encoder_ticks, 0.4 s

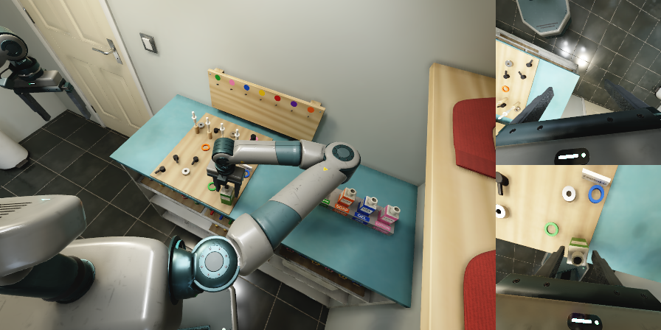R joints 96 61 -98 142 -91 86 105, 395 -273 95, 0 0 -100, -41 -91 0, 68. L joints 118 41 -102 87 -70 98 -136, 640 289 307, 0 0 -100, 0 100 0, 128. Torso joints 703. Base. Camera -26 -279 894, 56 -9 -82, -11 -99 4
3137,2743,937,3665,1018,3030,3241,68,3387,2520,886,3033,1252,3160,504,128,703,0,0,2048

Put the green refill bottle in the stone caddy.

3133,2742,935,3665,1012,3028,3243,41,3387,2520,886,3033,1252,3160,504,128,703,0,0,2048
